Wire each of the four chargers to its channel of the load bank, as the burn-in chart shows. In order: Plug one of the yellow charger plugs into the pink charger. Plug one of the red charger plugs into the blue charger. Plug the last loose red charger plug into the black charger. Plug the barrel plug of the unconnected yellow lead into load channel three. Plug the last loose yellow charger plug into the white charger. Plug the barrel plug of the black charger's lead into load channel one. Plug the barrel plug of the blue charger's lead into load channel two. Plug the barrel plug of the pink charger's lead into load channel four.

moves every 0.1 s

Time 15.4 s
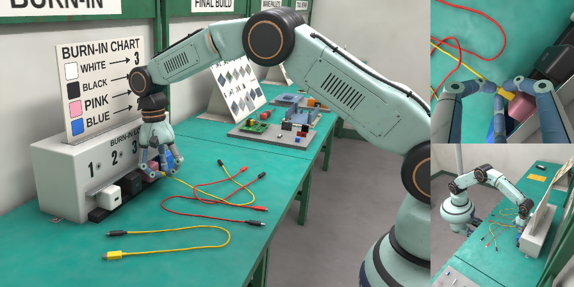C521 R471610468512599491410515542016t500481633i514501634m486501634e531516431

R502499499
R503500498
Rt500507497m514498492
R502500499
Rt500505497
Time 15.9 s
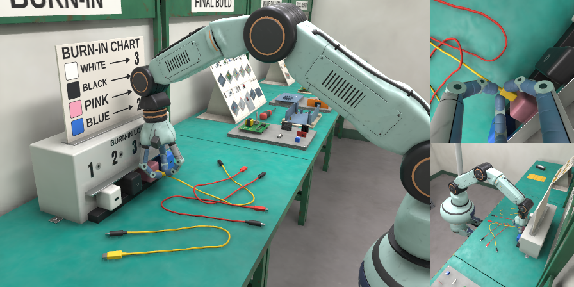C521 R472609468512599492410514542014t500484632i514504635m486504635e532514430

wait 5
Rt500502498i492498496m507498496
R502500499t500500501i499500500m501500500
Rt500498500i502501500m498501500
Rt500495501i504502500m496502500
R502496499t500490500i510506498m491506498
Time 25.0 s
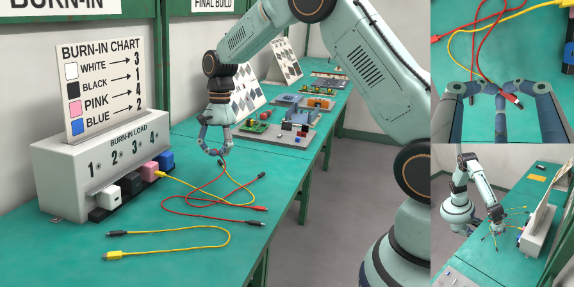C521 R507602485502599486448513584011t500484631i512503634m488503634e553496435

R480506488495470499500
R480509488495470498500
R480511489495471498500
R478512493496475498500
R476512498498480498500
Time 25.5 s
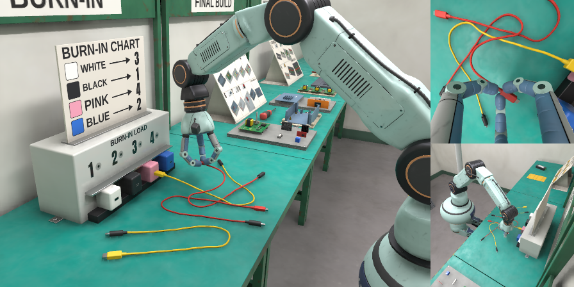C521 R496608480515597482413522545011t500484631i512503634m488503634e543506437

R475510503499488499500
R477506507
R481503508
R485501507
R489500505
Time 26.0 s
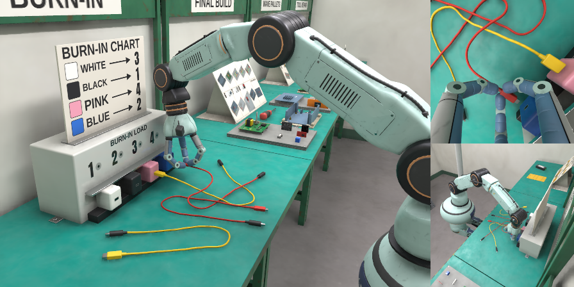C521 R485610484517597482410523538011t500484631i512503634m488503634e536518441

R493500503
R496500501
hold
R500500500
hold
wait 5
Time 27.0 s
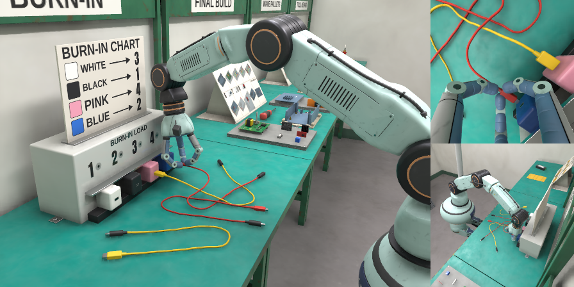C521 R484610484517597482410522538011t500484631i512503634m488503634e535520442

R498499500502500498500
R497498500503500496500
R497498500503500496500
R498499501503500497500
R498501502
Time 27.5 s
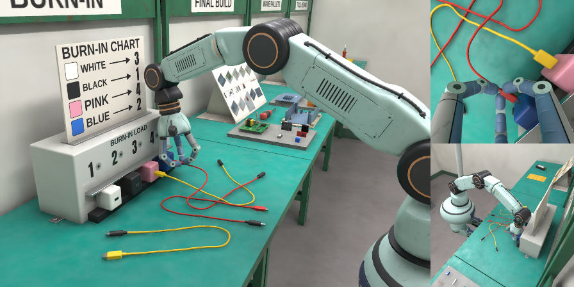C521 R483609485522597487412525540011t500484631i512503634m488503634e533522441

R496503503
R495502504
R495500503
R495499502501500501500
R496499501
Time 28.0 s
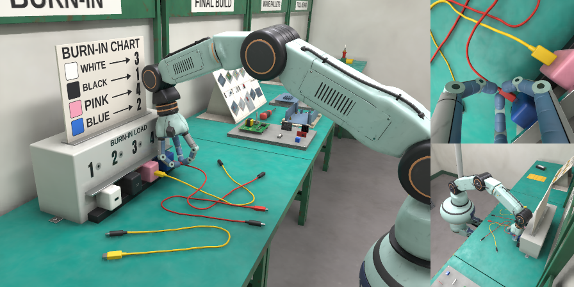C521 R481610486522597487412525540012t500482632i512501634m488501634e532525442

hold
hold
hold
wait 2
R498499500
R500498499500500500500
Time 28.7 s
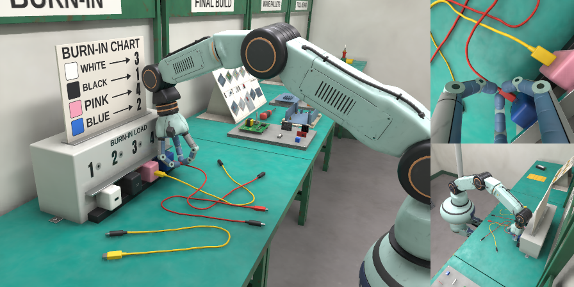C521 R481610485522597487412525540012t500483632i512501634m488502634e532524441

R502498498
R503499498
R504499497
R505499497
hold
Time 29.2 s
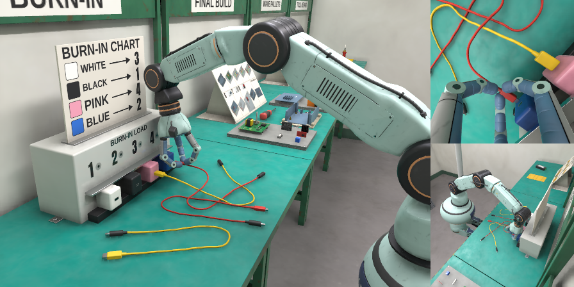C521 R483609484522597487412525540011t500484632i512502634m488502634e533521440

hold
hold
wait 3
R500500501499502500500
R499500501499503501500
hold
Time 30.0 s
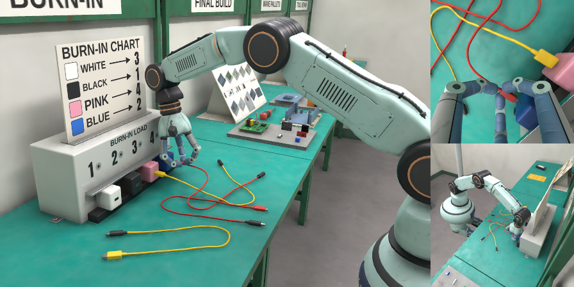C521 R483609484521597486413525542011t500484632i512502634m488502634e534521441

R499501501500502500500
R497502503
R496503504
R496502503500500501500
R495500502
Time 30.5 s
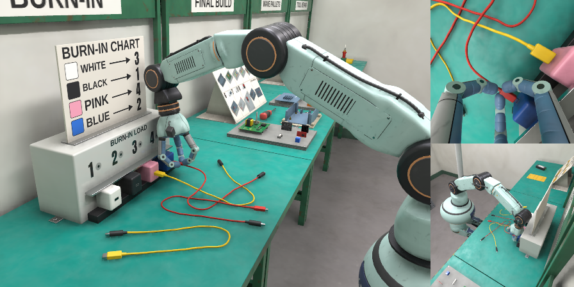C521 R482610486520597486413525543011t500483632i512502634m488502634e533524442

hold
R497499501
hold
hold
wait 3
R496499502501500501500
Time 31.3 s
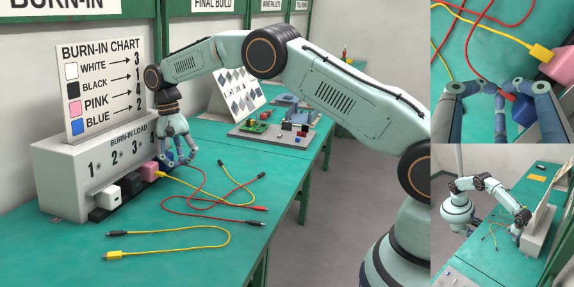C521 R481610486520597486413524543011t500483632i512501634m488502634e533524442

R495499502501500502500
R494499502
R493498503501500502500
R493499503
R494499503
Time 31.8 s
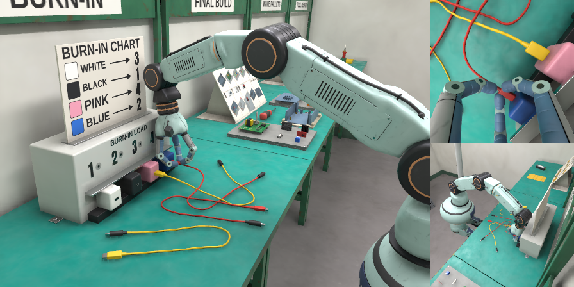C521 R480610486518597487413522543012t500482632i512501634m488501634e533524442

R493498503
hold
R496498502
R499498501
R501498500
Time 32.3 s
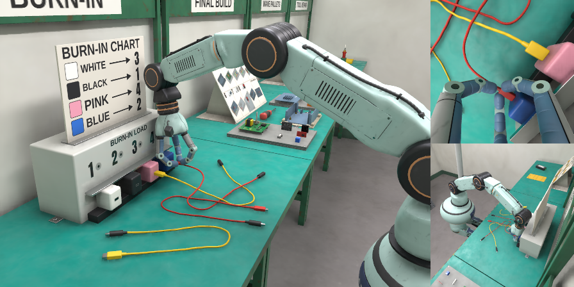C521 R480610486518598487413522543012t500482632i512500634m488501634e533524442

R502498499
hold
hold
hold
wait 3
R501499499t500505498i489497492m511497492
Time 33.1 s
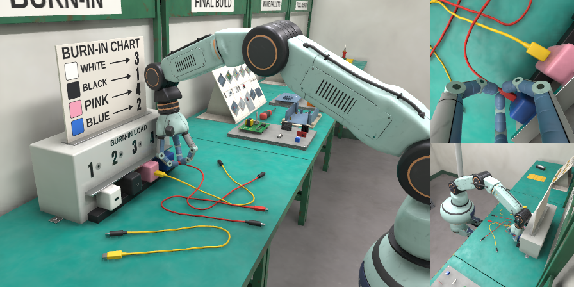C521 R480610486518598487413522543011t500484632i512502635m488503634e533523442

Rt500500499i497502495m503501495
Rt500495501i506507497m495506497
R501499500t500493501i508508498m492508498
R503495499t500492502i508509499m492508499
R506490498t500496501i505505501
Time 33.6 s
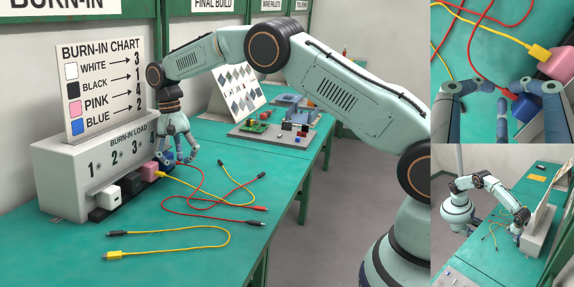C521 R481608486518598487413521543029t500477632i519511632m481511632e534521441

R511483495m498502501
R517477492500501500500
R526479487500508501500
R532484482501517501500
R531489481502527501500
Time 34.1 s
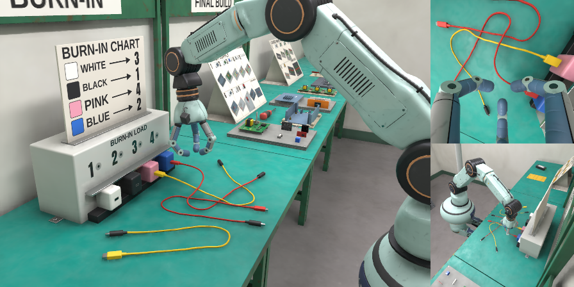C521 R494598479513598486421519559031t500476633i520512633m480512633e543505434

R525494482502535501500
R521497483502539502500
R520498483503539501500
R519498482503538500500
R519499482503539500500
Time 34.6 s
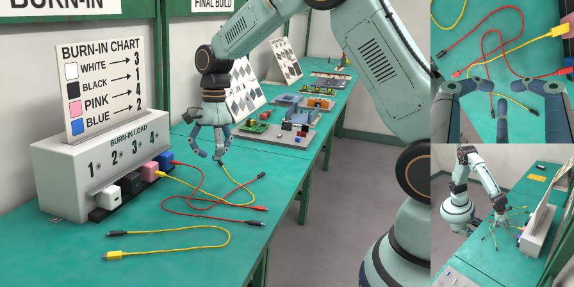C521 R505597469500599487482513597031t500476633i520512633m480512633e555490425

R518499484503538500500
R519499484503539499500
R520500483503539499500
R520500482503539498500
R518500482502538498500
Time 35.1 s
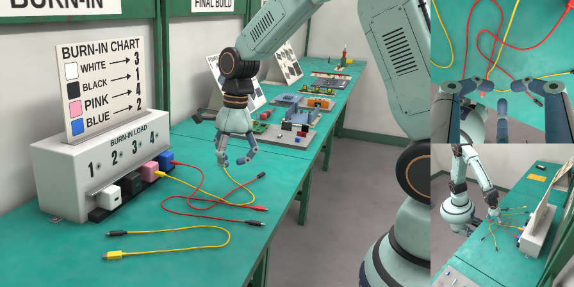C521 R515597459495600495553507585031t500476633i520512633m480512633e565481414

R517502482502539497500
R518503483502539497500
R518503483502538497500
R519504482501539496500
R518505483500538496500
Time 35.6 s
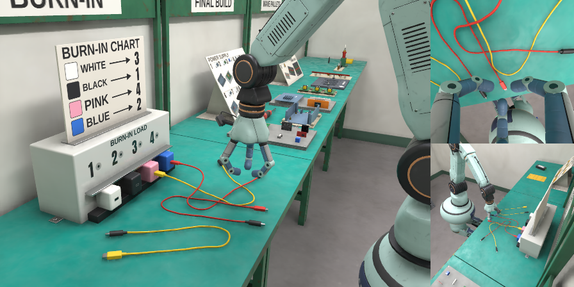C521 R525599450499600500597501526031t500476633i520512633m480512633e571477406

R517507485500535497500
R515510487500531497500
R512515489499526497500
R508518492499519498500
R504516496500511499500
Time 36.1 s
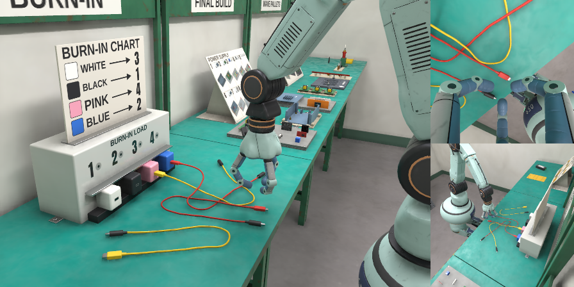C521 R532606444503600499597496478031t500476633i520512633m480512633e571477405

R502512499
R501507500500501500500
hold
hold
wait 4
R498502500
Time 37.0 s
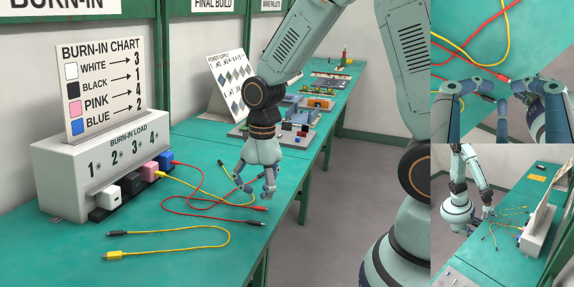C521 R532609444504600499597496476031t500476633i520512633m480512633e569478407

R496506501499499500500
R495511502499498500500
R495515502500498500500
R496517501
R498516501
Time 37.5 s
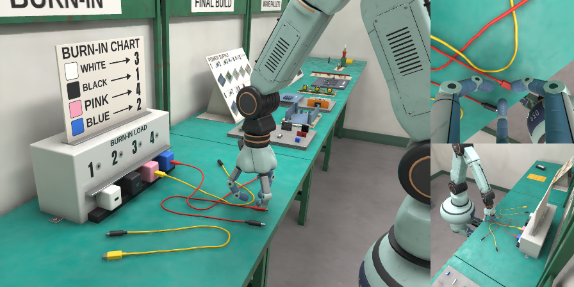C521 R530614444504600499598496478031t500476633i520512633m480512633e563481411

R499514501
R500511500
R500507500
R500505500
Rt500500501
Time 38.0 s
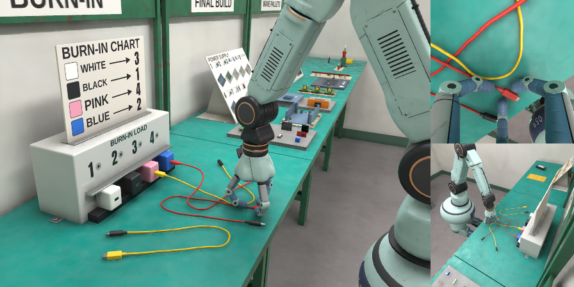C521 R529620445503600499598497478031t500477631i520512633m480512633e560483413

R501503499
hold
Rt500499503
Rt500498502i496497500m504497500
R502504499
R502505500i496497500m505497500
Ri495497500m505497500
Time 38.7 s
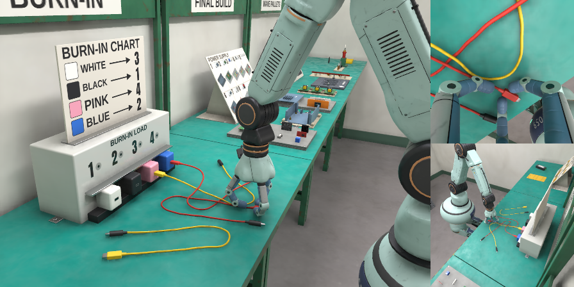C521 R529620445503600499598497478025t500477630i517510633m483509633e560483413

Ri495498500m505497500
Ri495498500m505497500
Ri495497500m505497500
Rt500500502i497499498m503499498
Rt500503501i494497496m506497496
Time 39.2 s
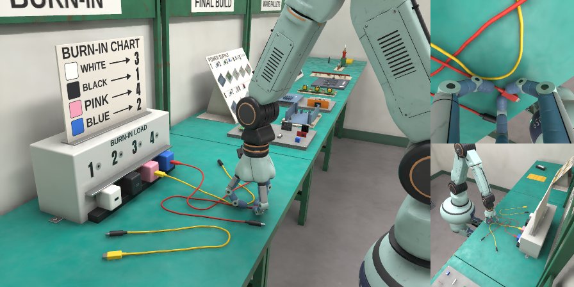C521 R529620445503600499598497478019t500477630i513507633m487506633e560483413

R501503500t500506499i491496493m509496493
R501500499i491495494
R502497499t500506499m509496494
R501494499i491496495
R500490500t500504499i490497495m510497495
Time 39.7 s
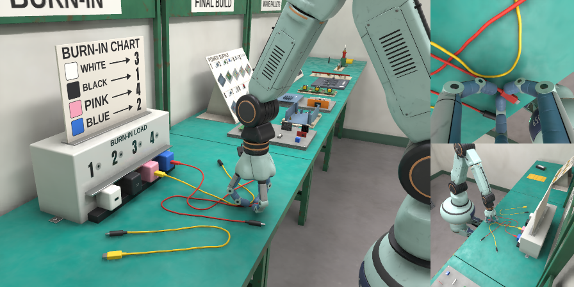C521 R530618444503600499598496478013t500482630i512504632m488504632e561483412

R500487500i490497495m510497495
R500486500t500503499
R500487501t500503499i489497494m511497494
R499490502
R499494501i489497494
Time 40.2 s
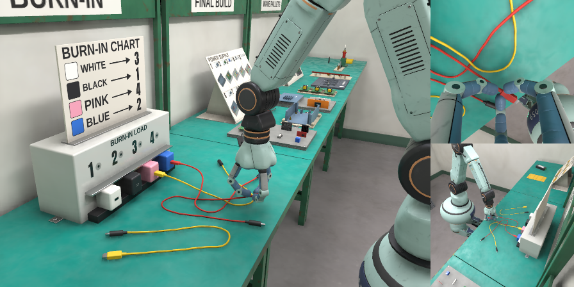C521 R529612445504600499598496478011t500484630i512504632m488503632e565480409

R499497500
R500499500t500503499
Rm512497494
hold
hold
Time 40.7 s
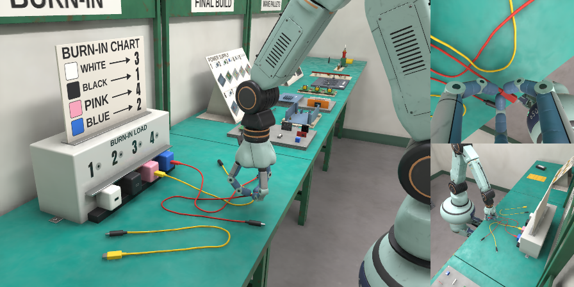C521 R529611445504600499598496478011t500484630i512504633m488503633e566480409

Rt500503499i488496494
hold
Ri488496493
Rt500504498m513496493
hold
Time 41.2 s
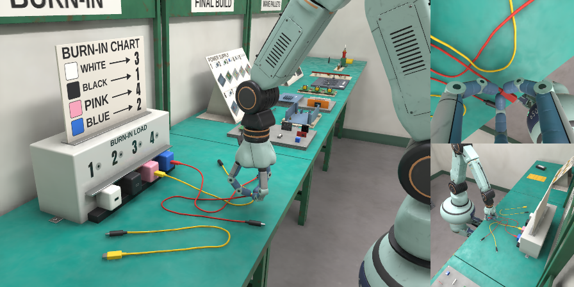C521 R529611445504600499598496478011t500484631i512503633m488503633e566480409

Ri487496493
R500499500
R499495500500498500500
R497491500500495501500t500505498i487496492
R493489499500489501500
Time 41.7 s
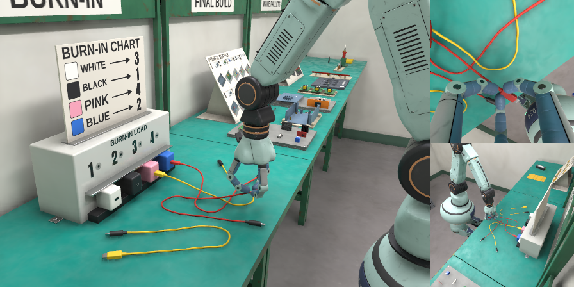C521 R528609445503600499599497484011t500484632i512503634m488503634e567479408

R490490499500483501500
R487491499500477502500t500505497
R483491499500472503500
R482492499500469503500m514496492
R481493499500468503500
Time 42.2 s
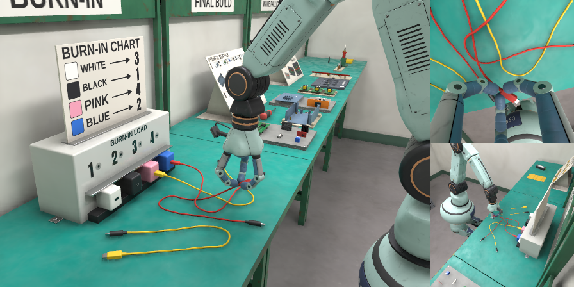C521 R520604444499600500594501534011t500485632i512503634m489503634e568479406

R481495499499468503500
R480496499499467503500
R480497499498466503500
R481497499498467503500
R480497499498467503500
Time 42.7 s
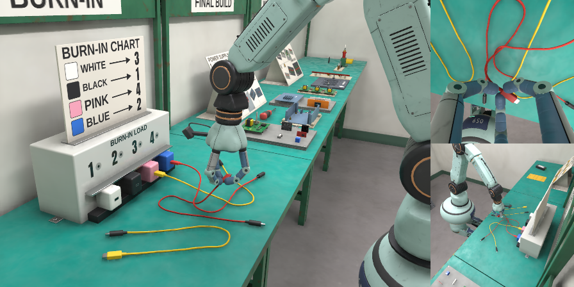C521 R509601444495600495555507583010t500485632i512503634m489503634e564480408

R480498499498467502500
R480500499497467501500
R480502499497467501500
R480502498497467501500
R480502498497467501500
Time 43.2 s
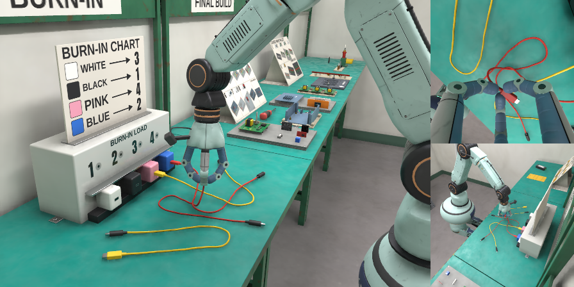C521 R499602443498599489501511599010t500485632i512503634m489503634e557485412

R480503499497467501500
R480504500497467500500
R480505500497467500500
R479507499497466499500
R479508499497468499500
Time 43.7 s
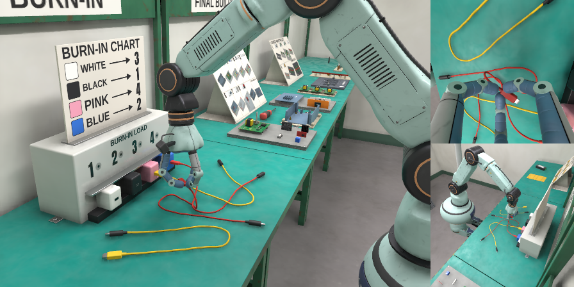C521 R487605442509598484437518576010t500485632i512503634m489503634e546494416

R478509499497468499500
R477509501498471499500
R475509502499474499500
R474508506500483499500
R474507508500491499500
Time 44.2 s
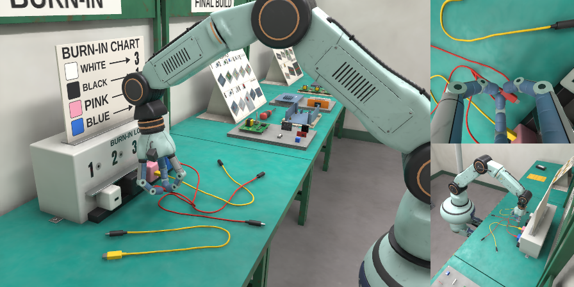C521 R474609445518598488411522540010t500485632i512503634m489503634e533507419

R478505508
R482503508
R488501506
R493501504
R497500502
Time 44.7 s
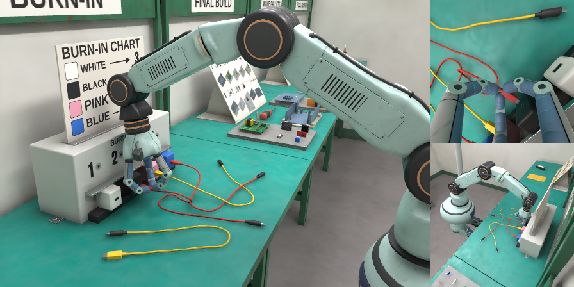C521 R466610448519597488410522539010t500485632i512503634m489503634e528516422

hold
hold
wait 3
R499499501499500499500
R498499501498500498500
R498499501498501498500
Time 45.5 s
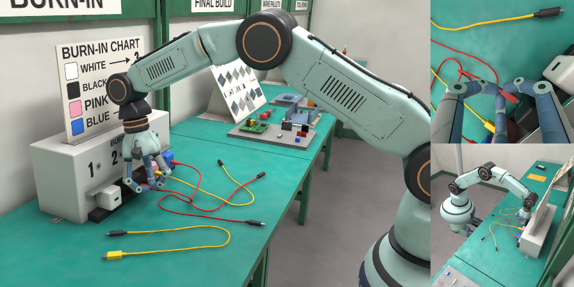C521 R466610448520597486411524539010t500485632i512503634m489503634e527517423

R499499501
R498501503
R496502504
R494501503
R495499502
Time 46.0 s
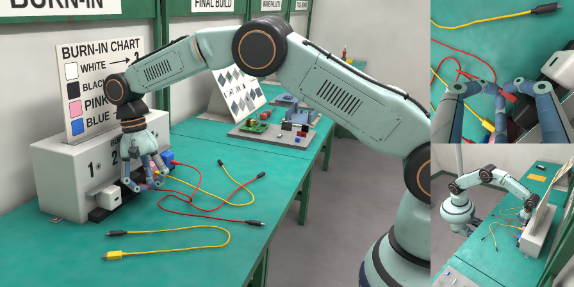C521 R465610449521597485411525539010t500485632i512503634m489503634e526520424

R496498501
hold
hold
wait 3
R496499502500500501500
R495499502500500502500
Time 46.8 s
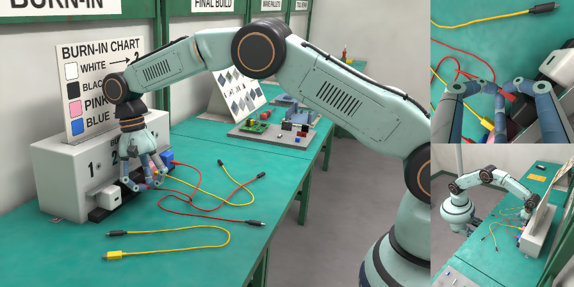C521 R464610450521597485411525539011t500484632i512502634m489501635e525521425

R494499503501500502500
R493499503501500502500
R493499503501500502500
R494499502
R493498502
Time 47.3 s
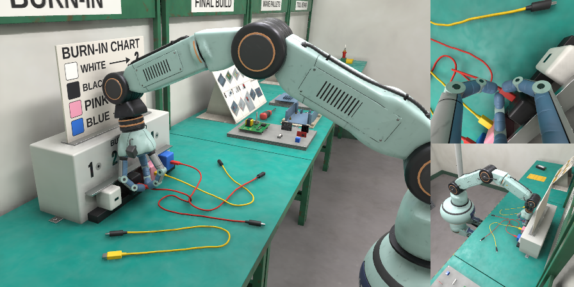C521 R463610450518597486411523539012t500482633i512501635m489501635e525521425

hold
R496499501
R498498500
R500498499
R502499499
